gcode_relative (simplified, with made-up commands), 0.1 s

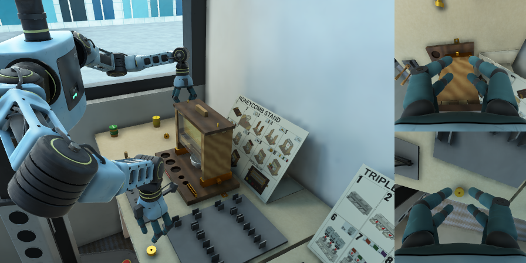R 320 -248 86, 0 0 -100, 61 -79 0, 27, tips 19 -22 131, 19 22 131, -19 22 131, -19 -22 131. L 479 351 222, 2 -18 -98, 98 20 -2, 28, tips 19 22 131, 19 -22 131, -19 -22 131, -19 22 131. Base. Camera 360 -822 717, 13 87 -48, 99 -15 0

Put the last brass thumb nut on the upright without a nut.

T1 G91 G1 X-2.8 Y-1.7 Z-8.3 A-0.1 B0.1 C-3.8 S27.5
T2 G91 G1 X-0.1 Y0.4 Z0.2 A0.0 B0.0 C0.0 S28.1
